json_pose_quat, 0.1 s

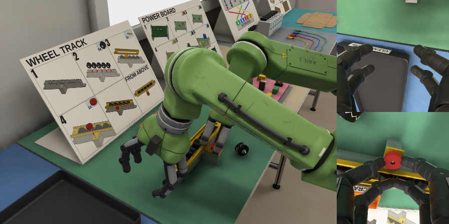R 515 -39 62, 26 1 -96, -5 100 0, 20, tips 18 -17 146, 18 18 146, -18 5 142, -18 -5 142. L 599 165 108, 36 -2 -93, -91 23 -36, 60, tips 18 38 146, 18 -38 147, -18 -38 146, -18 38 146. Base. Camera 407 569 528, 29 -80 -52, -94 -34 0
{"right": {"position": [0.515, -0.039, 0.062], "rotation": [0.133, -0.025, 0.991, 0.003], "gripper": 0.020, "thumb": [0.018, -0.017, 0.146], "index": [0.018, 0.018, 0.146], "middle": [-0.018, 0.005, 0.142], "ring": [-0.018, -0.005, 0.142]}, "left": {"position": [0.599, 0.165, 0.108], "rotation": [0.136, -0.609, 0.771, -0.123], "gripper": 0.060, "thumb": [0.018, 0.038, 0.146], "index": [0.018, -0.038, 0.147], "middle": [-0.018, -0.038, 0.146], "ring": [-0.018, 0.038, 0.146]}, "base": [0.000, 0.000, 0.000]}

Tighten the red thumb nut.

{"right": {"position": [0.515, -0.041, 0.063], "rotation": [0.132, 0.026, 0.991, -0.004], "gripper": 0.005, "thumb": [0.019, 0.004, 0.136], "index": [0.017, -0.013, 0.130], "middle": [-0.018, -0.011, 0.133], "ring": [-0.018, 0.011, 0.133]}, "left": {"position": [0.599, 0.165, 0.107], "gripper": 0.061, "index": [0.018, -0.039, 0.147], "middle": [-0.018, -0.039, 0.146], "ring": [-0.018, 0.039, 0.146]}}
